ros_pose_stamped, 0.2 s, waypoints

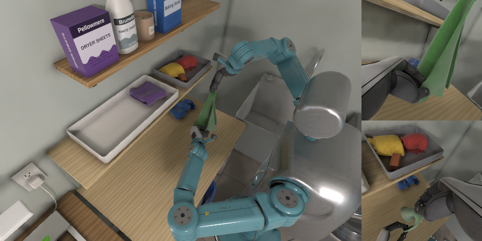R 486 -65 1222, 14 47 -87, 43 -82 -37, 0, tips 18 45 122, 21 54 124, 4 55 124. L 455 -8 1008, -22 -82 -53, -96 27 -1, 0, tips 15 -40 123, 21 -55 125, 5 -52 124. Base. Camera 229 590 1787, 36 -56 -75, -82 -57 3
right_pose: {position: {x: 0.4857, y: -0.0654, z: 1.2224}, orientation: {x: -0.947, y: -0.200, z: -0.120, w: 0.220}}
right_gripper: {position: 0.0000}
right_thumb: {thumb_x: 0.0177, thumb_y: 0.0453, thumb_z: 0.1219}
right_index: {index_x: 0.0212, index_y: 0.0539, index_z: 0.1242}
right_middle: {middle_x: 0.0041, middle_y: 0.0550, middle_z: 0.1240}
left_pose: {position: {x: 0.4547, y: -0.0084, z: 1.0083}, orientation: {x: 0.528, y: -0.698, z: 0.297, w: 0.381}}
left_gripper: {position: 0.0000}
left_thumb: {thumb_x: 0.0148, thumb_y: -0.0399, thumb_z: 0.1229}
left_index: {index_x: 0.0214, index_y: -0.0552, index_z: 0.1249}
left_middle: {middle_x: 0.0046, middle_y: -0.0519, middle_z: 0.1236}
base: {forward: 0.0000, left: 0.0000, turn_left: 0.000}

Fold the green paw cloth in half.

right_pose: {position: {x: 0.4857, y: -0.0654, z: 1.2213}, orientation: {x: -0.947, y: -0.200, z: -0.120, w: 0.221}}
right_thumb: {thumb_x: 0.0171, thumb_y: 0.0566, thumb_z: 0.1169}
right_index: {index_x: 0.0203, index_y: 0.0443, index_z: 0.1202}
right_middle: {middle_x: 0.0049, middle_y: 0.0519, middle_z: 0.1222}
left_pose: {position: {x: 0.4553, y: -0.0064, z: 1.0092}, orientation: {x: 0.529, y: -0.700, z: 0.294, w: 0.378}}
left_thumb: {thumb_x: 0.0173, thumb_y: -0.0549, thumb_z: 0.1169}
left_index: {index_x: 0.0206, index_y: -0.0440, index_z: 0.1206}
left_middle: {middle_x: 0.0046, middle_y: -0.0492, middle_z: 0.1225}
